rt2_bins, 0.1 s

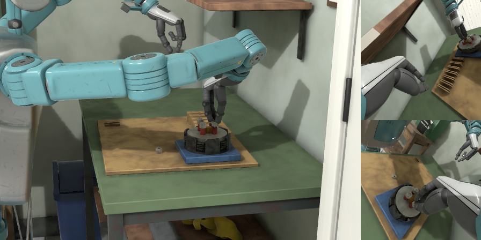R 579 -320 117, 0 0 -100, -9 100 0, 5, tips 14 37 124, 24 57 125, 6 57 125. L 622 26 236, 13 -12 -98, -73 66 -18, 1, tips 16 -35 124, 16 -59 125, 7 -43 74. Base. Camera -153 -1614 561, 42 86 -29, 90 -44 1

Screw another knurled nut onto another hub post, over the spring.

0 128 128 128 128 128 87 242 128 128 128 128 128 128 128 128 128 128 128 128 128 128 128 251 128 128 128 128 128 128 128 128 128 128 128 128
